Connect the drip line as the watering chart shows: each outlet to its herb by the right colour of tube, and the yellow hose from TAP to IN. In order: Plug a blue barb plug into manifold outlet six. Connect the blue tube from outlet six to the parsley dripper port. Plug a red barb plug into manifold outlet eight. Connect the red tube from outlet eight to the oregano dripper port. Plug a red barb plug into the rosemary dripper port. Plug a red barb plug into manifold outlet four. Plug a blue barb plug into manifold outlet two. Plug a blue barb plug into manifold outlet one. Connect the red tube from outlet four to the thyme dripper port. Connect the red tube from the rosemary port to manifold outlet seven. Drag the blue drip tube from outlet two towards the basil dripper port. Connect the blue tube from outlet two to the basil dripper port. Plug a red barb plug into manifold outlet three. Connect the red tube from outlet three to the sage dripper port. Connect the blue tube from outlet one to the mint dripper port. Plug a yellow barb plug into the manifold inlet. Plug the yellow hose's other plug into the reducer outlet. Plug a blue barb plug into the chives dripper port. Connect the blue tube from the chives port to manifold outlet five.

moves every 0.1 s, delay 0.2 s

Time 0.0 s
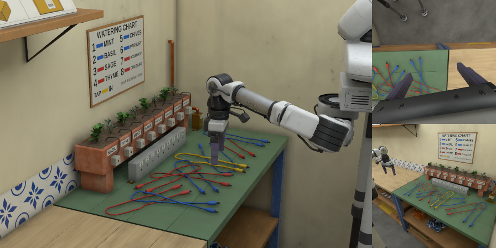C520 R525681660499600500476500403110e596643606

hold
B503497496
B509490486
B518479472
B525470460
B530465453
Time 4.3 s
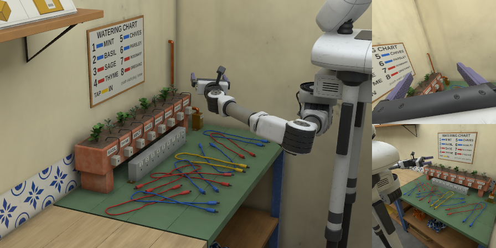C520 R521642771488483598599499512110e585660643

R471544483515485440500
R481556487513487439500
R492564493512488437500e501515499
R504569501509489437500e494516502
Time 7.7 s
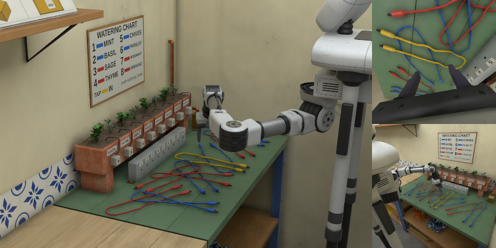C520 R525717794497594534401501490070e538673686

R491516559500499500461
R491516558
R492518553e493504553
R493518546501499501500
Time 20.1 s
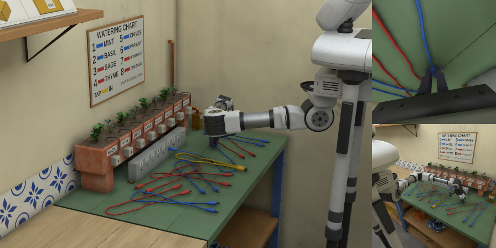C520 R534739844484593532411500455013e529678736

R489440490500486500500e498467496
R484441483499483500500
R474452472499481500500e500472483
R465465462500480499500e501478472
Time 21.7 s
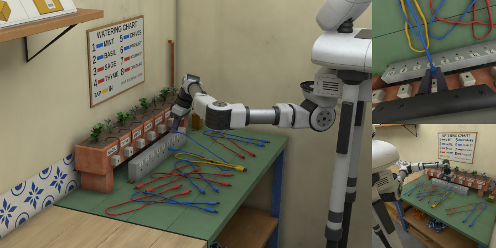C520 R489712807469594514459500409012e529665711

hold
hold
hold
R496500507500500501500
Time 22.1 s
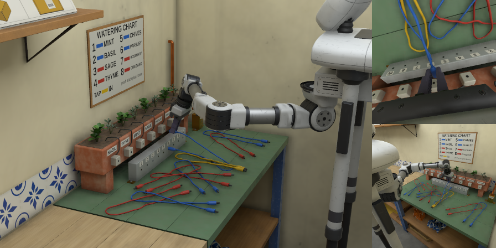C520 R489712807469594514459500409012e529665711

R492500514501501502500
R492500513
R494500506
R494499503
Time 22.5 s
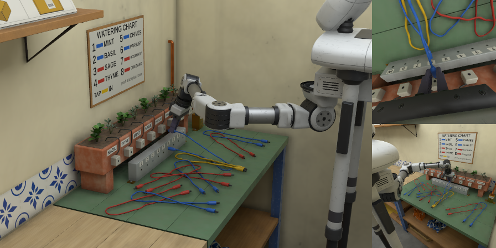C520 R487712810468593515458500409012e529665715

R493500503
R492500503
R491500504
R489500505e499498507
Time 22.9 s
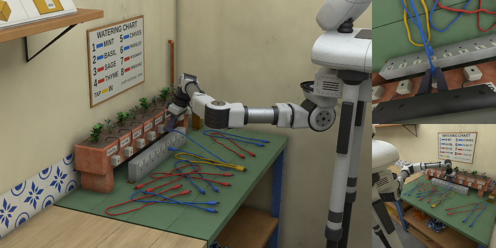C520 R485712812468593515458500409012e529665717

R489500505e499497507
R489500505
hold
hold
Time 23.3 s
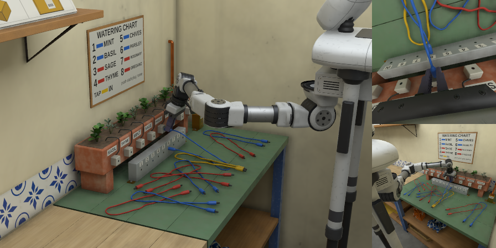C520 R483712812469594514458500409013e529665718

R498500501
R501500500
R502500499501500502500
hold
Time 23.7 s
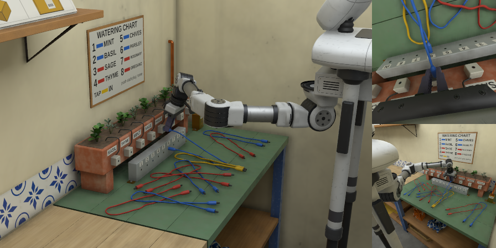C520 R483712813468594515458500409012e528665718

hold
R501500500500500499510
R500500500500500499509
hold
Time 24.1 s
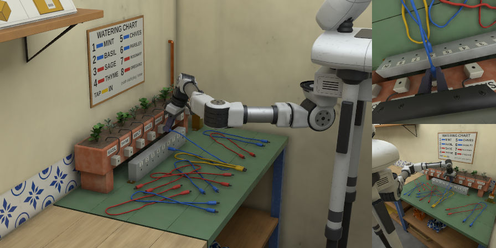C520 R483712813467593516458500409012e529665717

hold
hold
hold
hold
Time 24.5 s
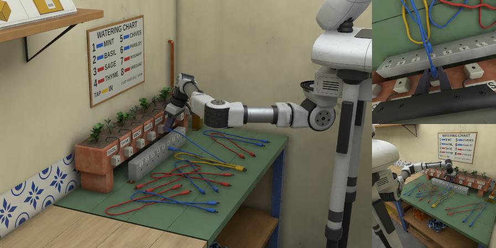C520 R483712813468593515458501409021e529665718

hold
R506490499
R513480497500502500500
R525480496500514500500e503490483
R535489496500527500500e505495474
R538498497500536499500
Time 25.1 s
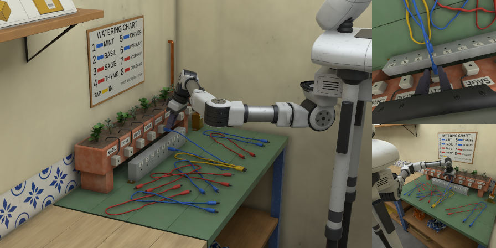C520 R488707812469593518451500413021e529662714

R536504499499540499500
R532508501500542499500
R529509501500542499500e503517488
R527508501500542499500e502512493
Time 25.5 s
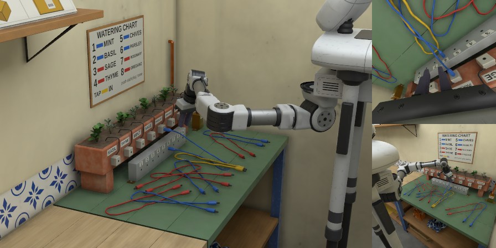C520 R503707811482593531413499451021e531666705

R526507501500542499500e501513498
R526508501500542499500e500514502
R524508501500542499500e499512506
R524508501500542499500e498509509
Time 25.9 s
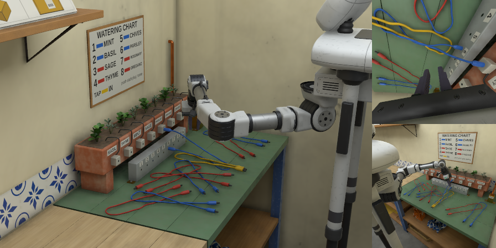C520 R514710810502593535400500508021e531672703

R523508501500542499500
R523508501500542500500
R522508501500542500500
R523508501500542500500e496502521
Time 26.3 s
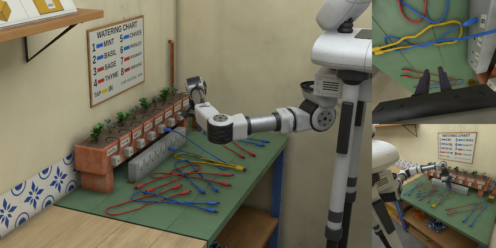C520 R523714811522594528422500563021e530676708

R523508500499542499500
R523508500499542500500
R523508501500541500500e497502526
R523508501500541500500e498499523
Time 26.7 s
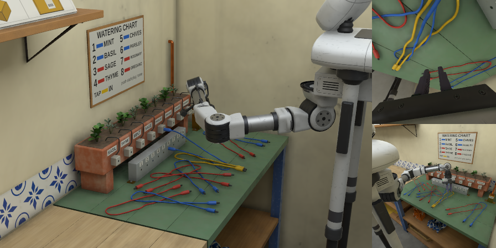C520 R532717810533594512464500593021e529677715

R523509500500541500500e497486524
R524510500500542500500e498484522
R525510500500542500500e498478523
R527511501500542499500e500482525
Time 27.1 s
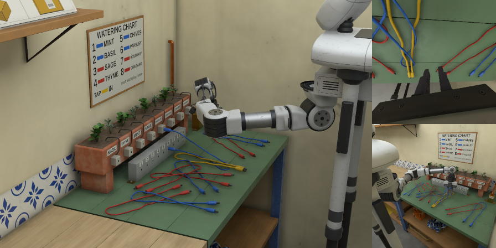C520 R541721811533594492523500597021e529676725

R528513501500541499500e500481525
R530513501500538499500e501486525
R529516500500534500500e502497522
R525515501500524500500e501503518
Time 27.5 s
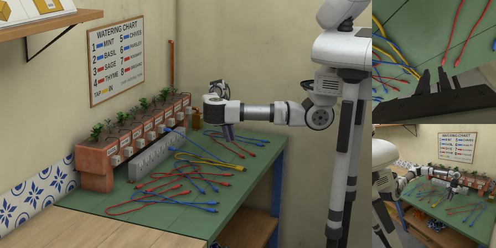C520 R555726811521594473578500563021e529667737

R519514501500514500500e501504511
R511508501
hold
hold
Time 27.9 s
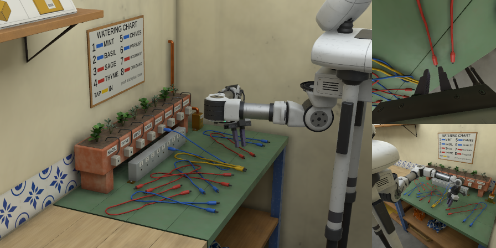C520 R563732811514594469591501542021e530668743

hold
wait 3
R501508500500501499500
R501516500
R501521500
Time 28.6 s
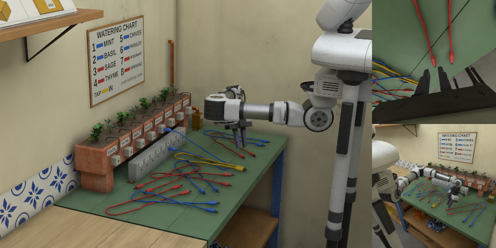C520 R563733811514594469591500542021e530669743

R501520500
R501517500
R500512500
R500506500
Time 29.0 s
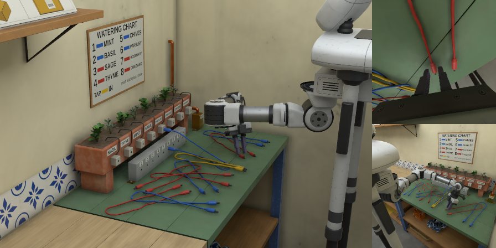C520 R563741811515594469591500542021e530674743

hold
hold
R500500500500501500479
hold
R500500500500500500500
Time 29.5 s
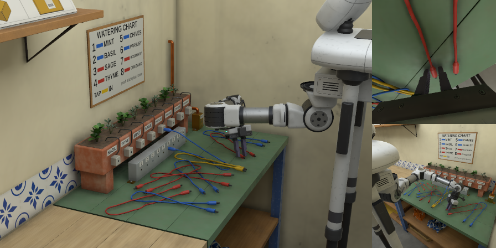C520 R563742811515594469591500542021e530675743

hold
hold
hold
hold
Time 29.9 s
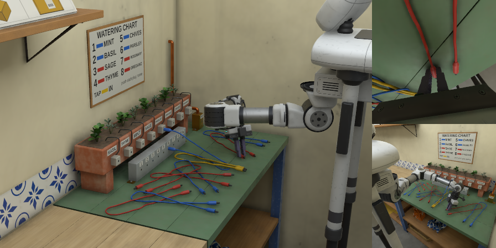C520 R563742811515594469591500541013e530675743

hold
R499489500e499490498
R499475500500498500500
R497458501500487500500
R496448502500475500500
R494444502501466501500e498471479
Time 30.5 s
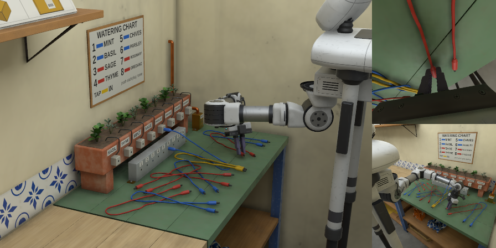C520 R563736811515594469590500544013e530670742

R495446501502462502500e499470476
R495450501500460501500e500474475
R494454502499460499500e501479476
R491458503499460498500e503476477
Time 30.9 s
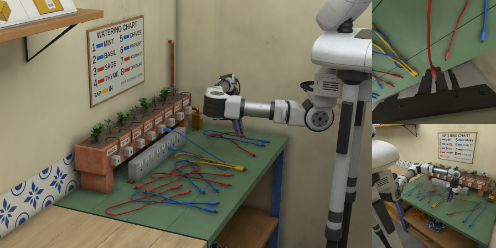C520 R561713811526595482559500581013e529659732

R488460504500460499500e504476476
R484464504500459500500e505478477
R479468505500459500500e506479478
R474474507500460500500e507479480
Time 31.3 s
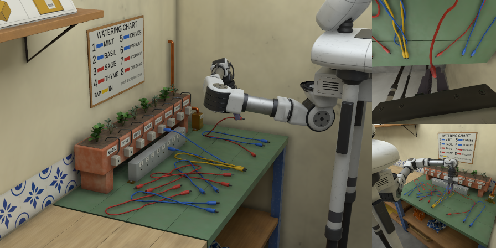C520 R557696813534594499505500600013e530649723

R470479508500460500500e508478483
R468486508500460500500e508480485
R466491508500460500500e508482487
R464496508499460501500e505490491
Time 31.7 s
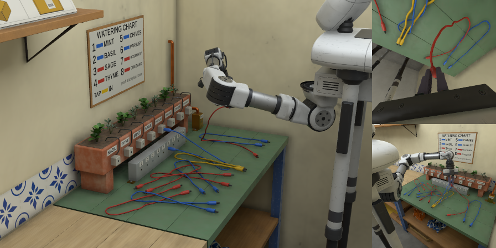C520 R546685816530594517450500586013e533640715

R463500509499460501500e501499494
R464504509500460501500
R465509508500460501500e499503499
R467515508500459501500e499502502
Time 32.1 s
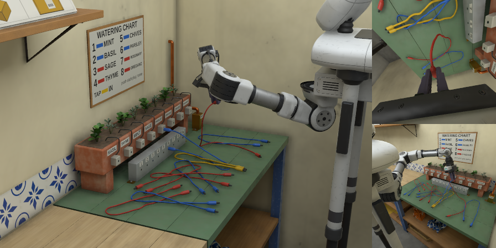C520 R532684820516594530411501545013e534638713

R469521508500459501500e499501505
R473528506500460501500e497506507
R478534504500460501500
R484540503500460501500
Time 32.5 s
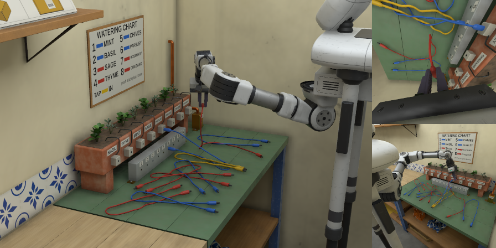C520 R518691823497594534401500489013e533640715

R489544503499460501500
R492549502499459501500e497501525
R492553502500460501500e496506529
R490554503500466501500e495515529
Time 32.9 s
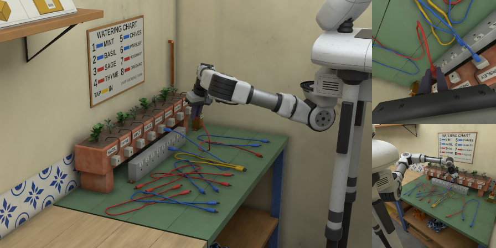C520 R512708825479594526422500437013e532641722

R487551504500475500500e494523527
R486538505500486500500e496520519
R486524505
R491511503
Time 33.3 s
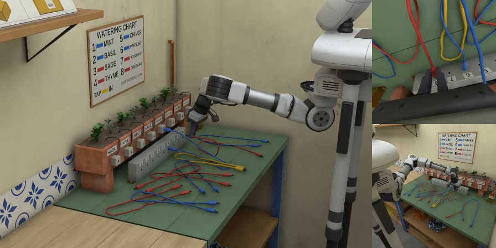C520 R507730827470594515456500410013e530648733

hold
hold
hold
hold
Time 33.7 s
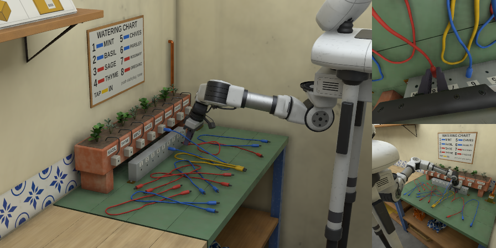C520 R504734828469594514458500409013e530651734

hold
hold
hold
hold
